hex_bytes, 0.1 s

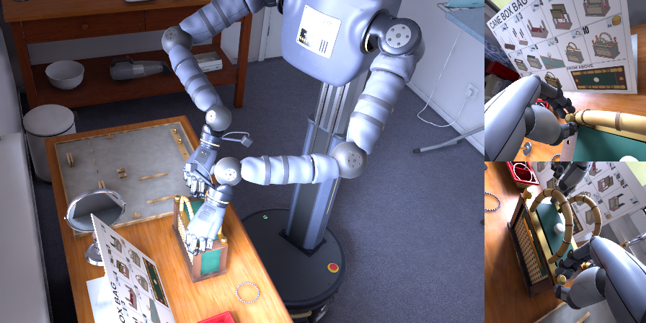R -21 1054 1036, 0 100 0, -44 0 -90, 13, tips 15 30 124, 24 58 126, 7 59 126, -10 40 66, -21 39 59. L -21 1054 837, 0 100 0, 51 0 86, 11, tips 15 -31 125, 24 -57 126, 6 -58 125, -10 -40 66, -22 -39 60. Base. Camera 1202, 6 67 74, 100 -9 0

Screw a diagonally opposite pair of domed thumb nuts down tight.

7FF8038067FF801947FFF80681F7F98017F07FB8007EF7FA8017FE7E88067FD7E88008008007FE80098DFFF8007E37F38008107FD80080F7F88008007F38008007F3800800800
